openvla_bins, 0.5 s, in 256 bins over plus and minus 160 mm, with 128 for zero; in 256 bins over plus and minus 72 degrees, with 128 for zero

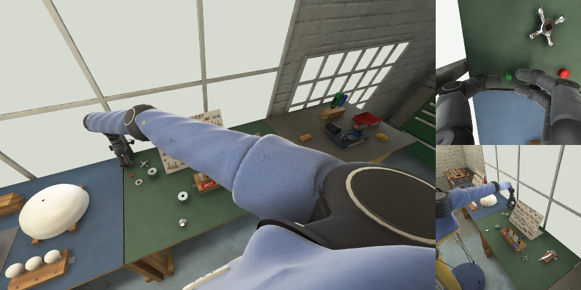R -569 105 1059, 0 72 70, 38 64 -67, 23, tips 0 -23 158, 15 22 160, -15 23 160. Base. Camera 846, 0 -70 -71

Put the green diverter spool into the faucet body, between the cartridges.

128 137 137 128 129 128 40 128 128 128 128 128 128 128 128 128 128 128 128
